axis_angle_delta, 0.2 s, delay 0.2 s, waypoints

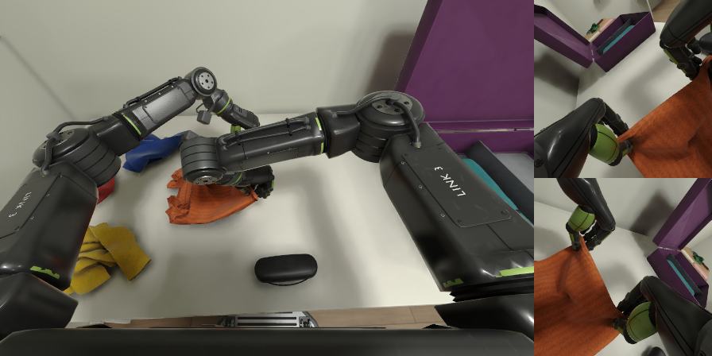R 406 37 122, 1 -1 -100, 65 -76 1, 3, tips 16 27 124, 21 47 124, 3 45 124, -12 47 121, -28 49 109. L 573 63 116, -1 0 -100, -4 100 0, 4, tips 15 -27 124, 21 -47 124, 5 -46 125, -12 -47 122, -28 -49 110. Base. Head 0 52. Camera 99 2 560, 61 0 -79, 0 -100 0

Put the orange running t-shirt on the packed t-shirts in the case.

right position: 0.0 0.0 0.2; rotation: -0.53 -0.41 0.74 0.3; gripper: 0.0; thumb: 0.3 3.7 -1.7; index: -0.2 -2.0 -1.1; middle: 0.2 -0.8 -0.5; ring: 0.0 0.0 0.0; little: 0.1 0.1 0.0
left position: 0.0 0.0 0.2; rotation: 0.11 0.50 0.86 0.2; gripper: 0.0; thumb: 0.4 -3.8 -1.7; index: -0.2 1.9 -1.0; middle: 0.0 1.0 -0.6; ring: 0.0 0.0 0.0; little: 0.0 -0.1 0.0
base: 0.0 0.0 0.0
head: -0.1 0.1
